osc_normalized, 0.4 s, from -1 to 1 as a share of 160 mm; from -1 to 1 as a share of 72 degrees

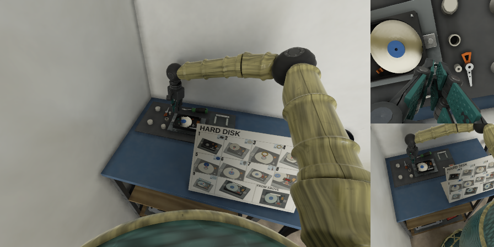R 855 -58 81, 1 0 -100, 78 62 1, 7. Base. Head -8 46. Camera 130 -11 699, 69 -9 -72, -13 -99 0

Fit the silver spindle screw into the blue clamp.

[-0.190, -0.131, 0.009, 0.002, -0.001, 0.381, 1.00, 0.000, 0.000, 0.000, 0.000, 0.000]
